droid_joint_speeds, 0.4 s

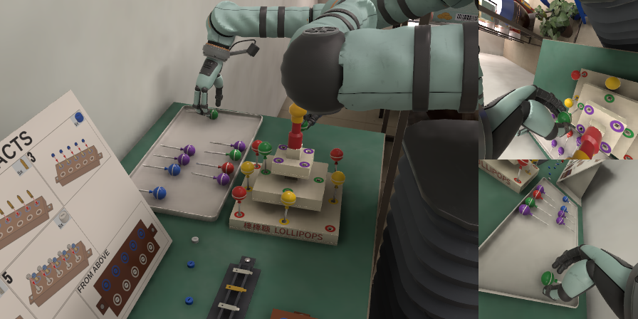R joints 41 44 -19 54 99 -88 -37, 547 -389 837, -10 -14 -99, 54 82 -17, 32, tips 12 17 105, 20 61 105, 5 61 105. L joints 87 12 -81 102 87 -88 17, 345 -123 954, 50 29 -81, 26 84 47, 17, tips 12 -23 104, 20 -53 105, 6 -54 105. Torso joints 294. Base. Camera 403 713 1398, 6 -84 -54, -100 -8 2

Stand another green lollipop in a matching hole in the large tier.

[-0.02, -0.04, -0.01, -0.07, -0.06, 0.08, -0.09, 0.75, 0.000, 0.016, 0.000, 0.000, -0.014, 0.000, 0.000, -0.011, 0.000, -0.08, -0.03, -0.06, -0.04, -0.11, 0.05, -0.03, 0.97, 0.000, 0.000, 0.000, 0.000, 0.000, 0.000, 0.000, 0.000, 0.000, 0.000, 0.000, 0.000, 0.000]
